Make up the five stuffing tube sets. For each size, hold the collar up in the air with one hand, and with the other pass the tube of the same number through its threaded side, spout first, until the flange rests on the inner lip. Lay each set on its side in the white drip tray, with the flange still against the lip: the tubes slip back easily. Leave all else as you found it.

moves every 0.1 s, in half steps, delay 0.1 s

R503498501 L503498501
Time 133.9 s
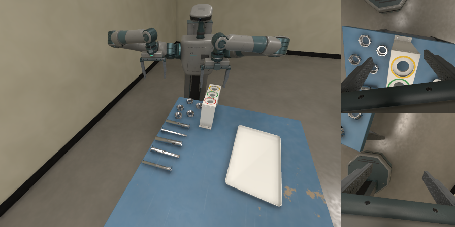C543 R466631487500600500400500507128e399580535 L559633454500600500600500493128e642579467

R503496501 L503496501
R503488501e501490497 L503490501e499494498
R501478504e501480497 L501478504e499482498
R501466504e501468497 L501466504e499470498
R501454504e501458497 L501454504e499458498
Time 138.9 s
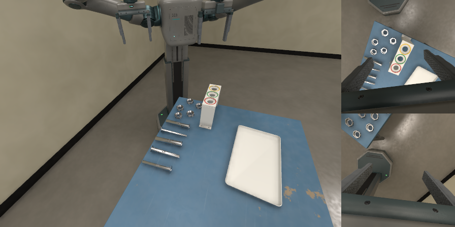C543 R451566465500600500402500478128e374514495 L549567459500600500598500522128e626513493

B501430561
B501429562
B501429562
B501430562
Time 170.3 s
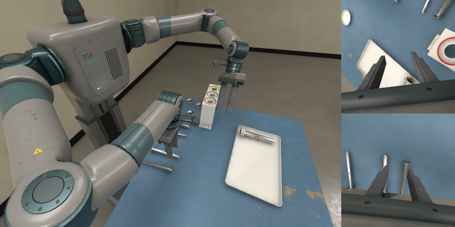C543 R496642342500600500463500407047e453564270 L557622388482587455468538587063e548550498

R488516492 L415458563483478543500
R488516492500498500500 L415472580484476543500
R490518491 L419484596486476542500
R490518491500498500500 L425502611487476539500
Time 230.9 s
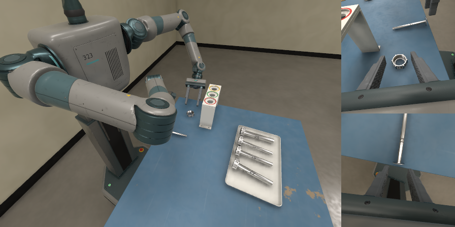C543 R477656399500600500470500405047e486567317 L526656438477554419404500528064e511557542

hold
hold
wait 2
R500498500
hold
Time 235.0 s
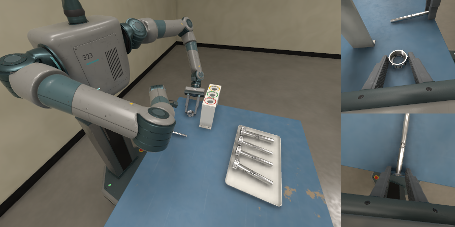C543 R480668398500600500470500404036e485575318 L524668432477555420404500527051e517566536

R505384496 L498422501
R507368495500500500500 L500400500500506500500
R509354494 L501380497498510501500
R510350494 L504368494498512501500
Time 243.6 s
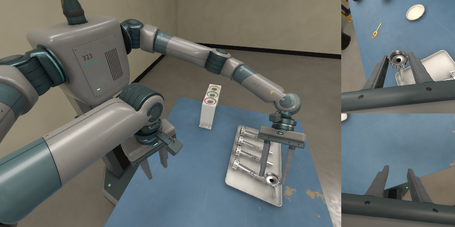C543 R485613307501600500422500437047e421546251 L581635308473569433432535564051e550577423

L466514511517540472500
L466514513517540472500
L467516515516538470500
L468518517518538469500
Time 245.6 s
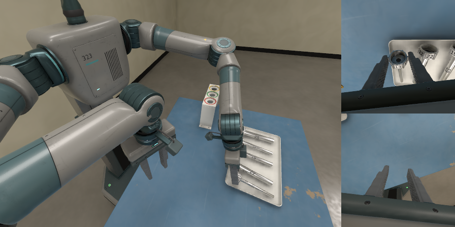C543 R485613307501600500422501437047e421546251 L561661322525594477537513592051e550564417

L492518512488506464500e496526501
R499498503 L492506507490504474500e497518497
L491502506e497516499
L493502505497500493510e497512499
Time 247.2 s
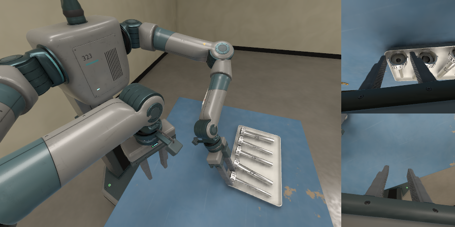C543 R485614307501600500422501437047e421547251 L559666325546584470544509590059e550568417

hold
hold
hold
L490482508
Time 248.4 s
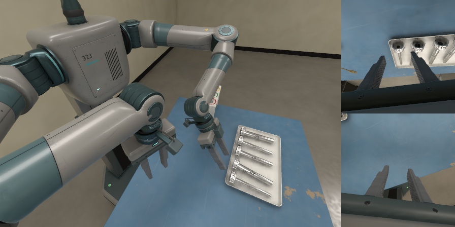C543 R485614308501600500422501437047e421547251 L550641332546583469544509589064e553554423

L484428513
L490456508
L496478506
hold
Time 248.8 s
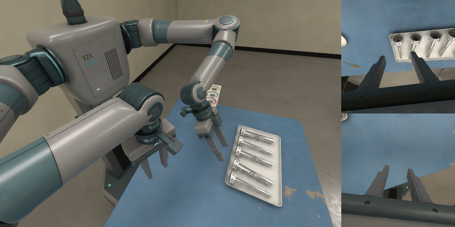C543 R485614307501600500422501437047e421547251 L547631334546583469544509589064e554546425

hold
hold
hold
hold
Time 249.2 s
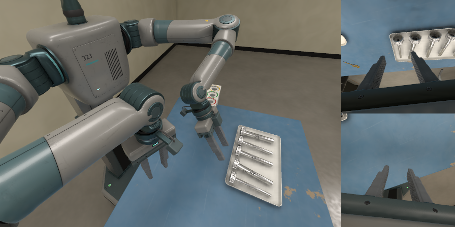C543 R485614307501600500422501437047e421547251 L547630334546584469544509589064e554545425

hold
hold
hold
hold
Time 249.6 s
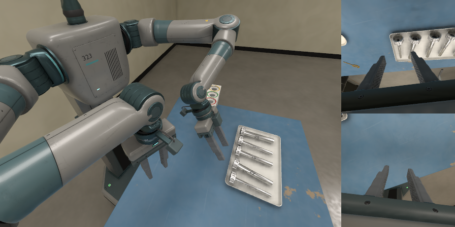C543 R485614308501600500422501437047e421547251 L547630334546583469544509589064e554545425

done
